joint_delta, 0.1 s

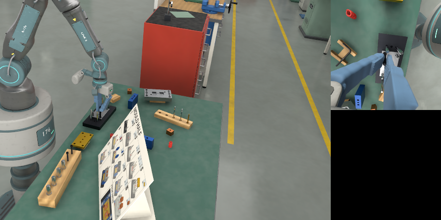R joints -18 18 134 0 28 -60, 384 115 78, -1 0 -100, -98 21 1, 6. Torso joints 195. Base. Camera 906 -1093 924, -14 83 -53, 97 23 11

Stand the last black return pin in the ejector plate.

R501505501500494499494 B500500500
